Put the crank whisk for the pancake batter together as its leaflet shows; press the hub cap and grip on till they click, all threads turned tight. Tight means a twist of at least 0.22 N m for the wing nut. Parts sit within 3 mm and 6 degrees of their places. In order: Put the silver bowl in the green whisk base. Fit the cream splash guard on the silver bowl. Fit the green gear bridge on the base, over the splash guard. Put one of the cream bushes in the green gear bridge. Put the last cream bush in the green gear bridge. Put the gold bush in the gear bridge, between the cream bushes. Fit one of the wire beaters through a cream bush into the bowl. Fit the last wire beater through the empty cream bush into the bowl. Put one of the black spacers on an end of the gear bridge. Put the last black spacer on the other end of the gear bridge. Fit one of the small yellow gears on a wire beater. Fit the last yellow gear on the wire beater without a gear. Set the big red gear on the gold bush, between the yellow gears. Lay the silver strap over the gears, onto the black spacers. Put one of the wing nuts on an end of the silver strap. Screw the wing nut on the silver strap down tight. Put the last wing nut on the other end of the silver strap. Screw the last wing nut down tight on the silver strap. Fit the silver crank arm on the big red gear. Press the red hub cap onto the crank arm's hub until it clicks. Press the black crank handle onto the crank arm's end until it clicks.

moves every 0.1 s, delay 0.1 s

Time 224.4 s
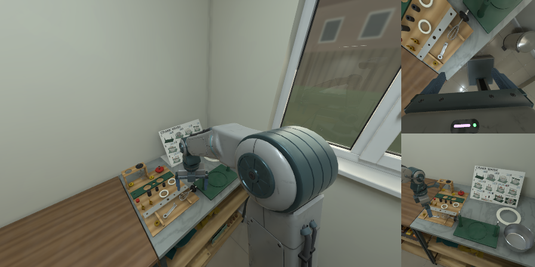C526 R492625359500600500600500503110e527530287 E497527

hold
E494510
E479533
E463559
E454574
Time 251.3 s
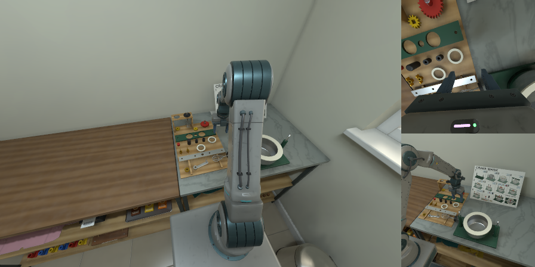C545 R532646396501600499600499504062e525536326 E486546

R444517525500493501500
R446519524500493500500
R449523522501493500500
R455527519501494500500
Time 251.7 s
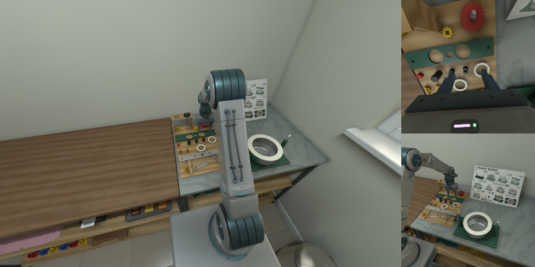C545 R506653408501600499599499516062e515544336 E486546

R472527512500496501500
R487523506500497501500
R497513502
hold
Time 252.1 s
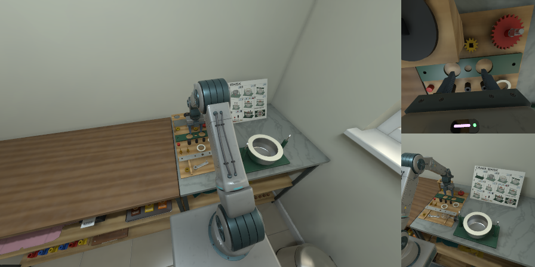C545 R494664413501600499597500522062e509554344 E486546

hold
R501499500
hold
hold
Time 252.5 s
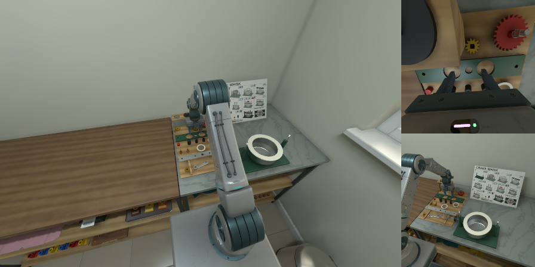C545 R493665413500600499597500523062e509554344 E486546

R501507500
R501515500501500499500
R501517500
R500513500
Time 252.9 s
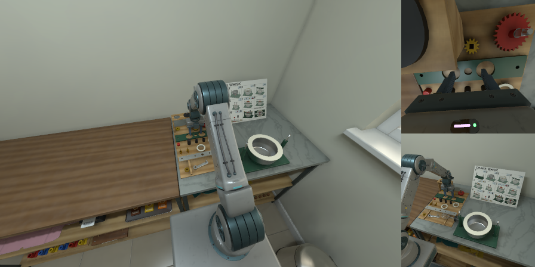C545 R493668414501600500597499523062e508556345 E486546

hold
R500502500500500500472
R500500500
hold
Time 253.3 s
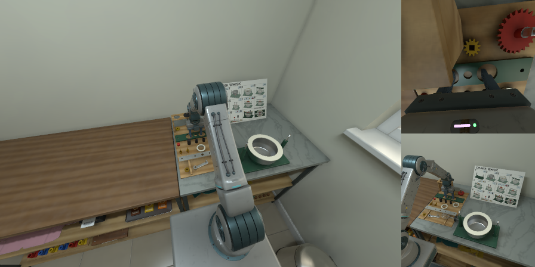C545 R494671414501600500597499523058e508557346 E486546

hold
R500498500
R500488500500500500492
R502475499
R511462496
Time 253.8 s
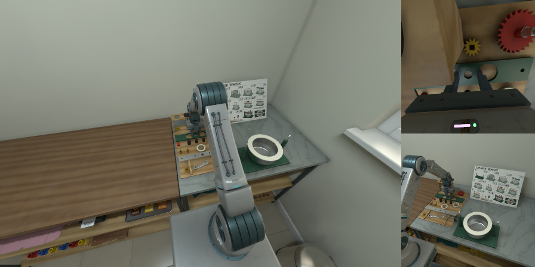C545 R494670413501600500597499523041e508557346 E486546

R522456490
R534456485
R544460480
R550465477
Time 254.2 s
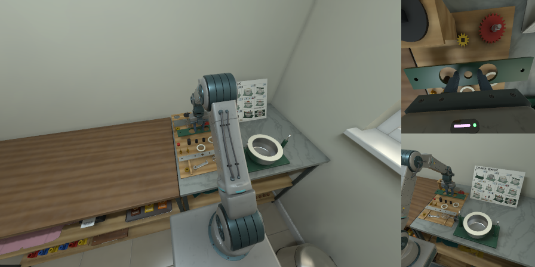C545 R502654410501600500597499523041e513546337 E486546

R553469476
R554473476
R555475476
R556477475
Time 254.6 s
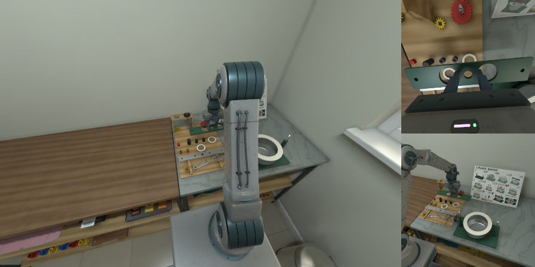C545 R520642401501600500597499523041e524535325 E486546

R557479474499501500500
R557481474
R557482475
R557483475
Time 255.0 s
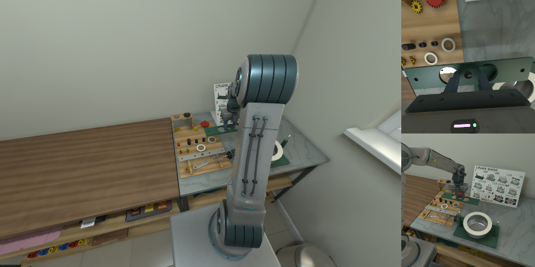C545 R546632389500600500597500522041e532529314 E486546

R557484474
R558486474
R557488474500501500500
R556492475
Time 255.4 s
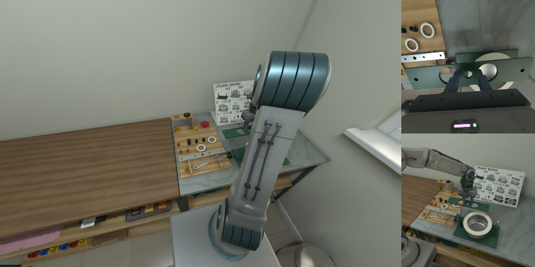C545 R569626378500600499597500522041e538526307 E486546

R552497477
R537505484
R520511491
R507509497
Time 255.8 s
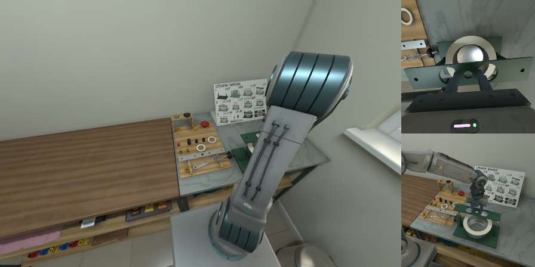C545 R589624369500600500598500521041e543526305 E486546

hold
hold
R499499500
hold
hold
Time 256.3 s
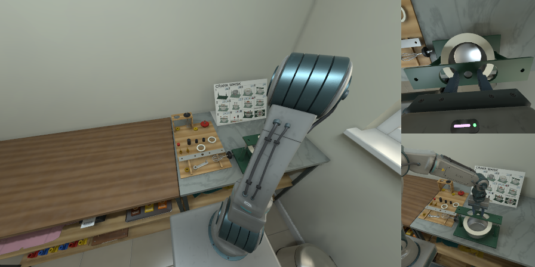C545 R592627367500600500598500521041e544527306 E486546

R499500500
R499502500500501499500
R499504500
R500505499
R500505499
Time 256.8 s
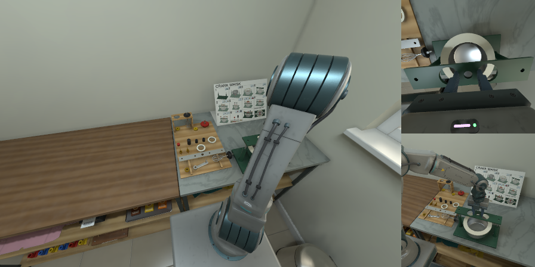C545 R591628368501600500598499521041e544527306 E486546

R500505500
R500504500
R500504500
R500504500
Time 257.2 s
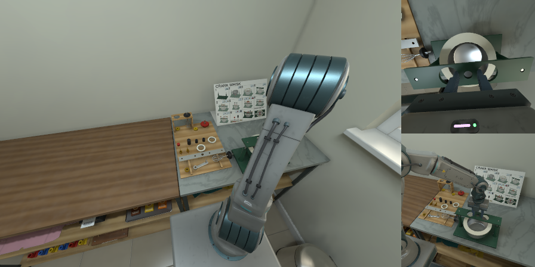C545 R591631367501600499598499521041e544527307 E486546

R500505500
R500505500
R500505500
R500504500
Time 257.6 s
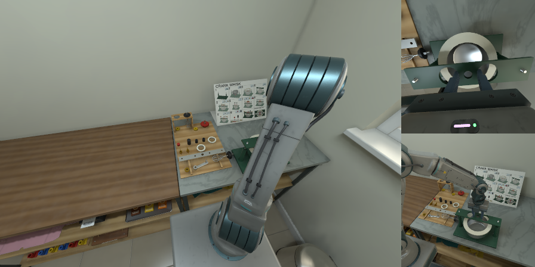C545 R591633367501600500598499521041e545528308 E486546

R500505500
R500505499
R500505499
R500504500
